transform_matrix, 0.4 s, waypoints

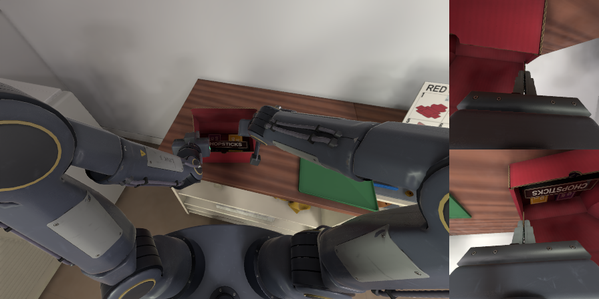R 450 -98 939, 62 -1 -79, 7 100 4, 2. L 452 104 915, 90 2 -43, -4 100 -4, 2. Base. Head 0 55. Camera 44 0 1407, 57 0 -82, 0 -100 0
right matrix: -0.785 0.073 0.616 0.450 0.081 0.997 -0.015 -0.098 -0.615 0.039 -0.788 0.939; gripper: 0.002
left matrix: -0.424 -0.040 0.905 0.452 -0.049 0.999 0.021 0.104 -0.905 -0.035 -0.425 0.915; gripper: 0.002
base: 0.000 0.000 0.000
head: 0.001 0.960

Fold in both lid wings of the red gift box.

right matrix: -0.785 0.082 0.614 0.450 0.088 0.996 -0.020 -0.098 -0.613 0.039 -0.789 0.939; gripper: 0.028
left matrix: -0.425 -0.044 0.904 0.452 -0.052 0.998 0.024 0.105 -0.904 -0.037 -0.426 0.915; gripper: 0.000
